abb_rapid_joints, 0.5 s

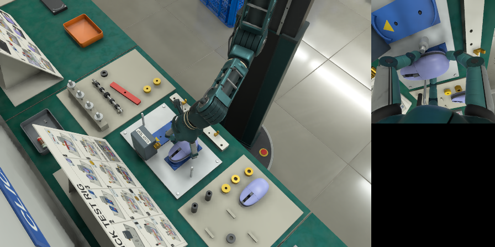R joints -6 -4 93 -37 -79 -105, 373 -32 51, -4 3 -100, -41 91 4, 63, tips 0 -39 152, 33 19 152, -36 21 152. Torso joints 838. Base. Camera 819 212 1051, -44 -25 -86, -54 84 3
MoveAbsJ [-5.7,-3.7,92.8,-36.7,-79.1,-105.1], vmax, fine, tool0;
g_MoveTo 63.1;
Set_thumb [0.0,-39.3,152.1];
Set_index [33.2,19.2,151.9];
Set_middle [-36.3,20.9,152.0];
Set_torso [837.8];
Set_base [0.0,0.0,0.0];

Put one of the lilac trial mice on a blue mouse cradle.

MoveAbsJ [-6.0,-3.6,90.8,-37.3,-77.6,-103.5], vmax, fine, tool0;
g_MoveTo 48.5;
Set_thumb [-1.0,-25.3,148.1];
Set_index [16.2,14.2,146.9];
Set_middle [-16.3,5.9,145.0];
